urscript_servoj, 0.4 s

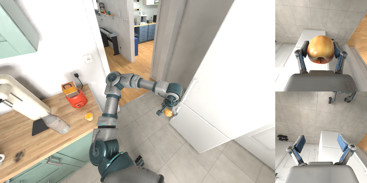R joints -2 117 21 116 -59 92 -148, 351 -387 419, 0 0 -100, 0 100 0, 96. L joints 122 42 -97 114 -74 89 -117, 438 141 402, 19 -3 -98, 15 99 0, 72. Torso joints 362. Base. Head 45 46. Camera 66 55 927, 49 49 -72, 70 -71 0
servoj([-0.0268, 2.0411, 0.3650, 2.0251, -1.0237, 1.6022, -2.5749]) # right
rq_move(0) # right
servoj([2.1363, 0.7310, -1.6851, 1.9934, -1.2925, 1.5456, -2.0417]) # left
rq_move(65) # left
set_torso([0.362])
set_base([0.000, 0.000, 0.0000])
set_head([0.7812, 0.7998])

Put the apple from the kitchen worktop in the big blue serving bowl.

servoj([0.0341, 1.9683, 0.3488, 2.0102, -1.0156, 1.6151, -2.5732]) # right
servoj([2.0972, 0.7571, -1.6617, 1.9536, -1.2408, 1.5079, -2.0517]) # left
rq_move(90) # left
set_base([0.000, 0.000, 0.0004])
set_head([0.7827, 0.7998])
